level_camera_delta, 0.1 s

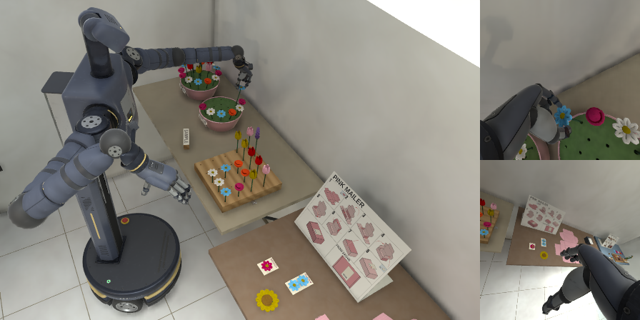R -154 824 687, 0 100 0, 100 0 0, 96, tips 15 -12 123, 21 106 124, 4 106 125, -13 107 122, -28 104 102. L 90 1165 1755, -23 96 -14, -74 -27 -62, 27, tips 15 -17 124, 16 -73 125, 7 -45 63, -10 -43 56, -22 -42 50. Base. Camera 1321, 5 70 71, 100 -7 0

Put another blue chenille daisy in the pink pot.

R500500500t500500500 L499506499500500500485t501487498i501513497m500501500r500500500l500500500 B500500500
